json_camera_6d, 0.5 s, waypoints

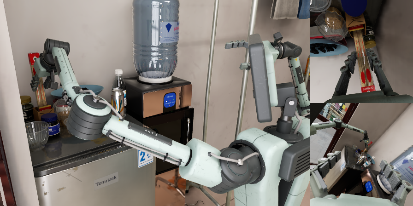R 286 -174 955, -97 13 -19, -23 -71 67, 116. L -434 -67 990, -53 43 73, -72 23 -66, 33. Camera 467, 1 -94 -35
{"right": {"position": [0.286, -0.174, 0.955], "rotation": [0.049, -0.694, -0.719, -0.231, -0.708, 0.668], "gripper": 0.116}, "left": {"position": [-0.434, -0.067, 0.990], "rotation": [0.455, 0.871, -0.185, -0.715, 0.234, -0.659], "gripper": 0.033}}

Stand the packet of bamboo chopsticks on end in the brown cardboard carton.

{"right": {"position": [0.286, -0.174, 0.954], "rotation": [0.049, -0.694, -0.719, -0.231, -0.708, 0.667], "gripper": 0.116}, "left": {"position": [-0.435, -0.023, 1.005], "rotation": [0.456, 0.871, -0.184, -0.715, 0.236, -0.658], "gripper": 0.028}}
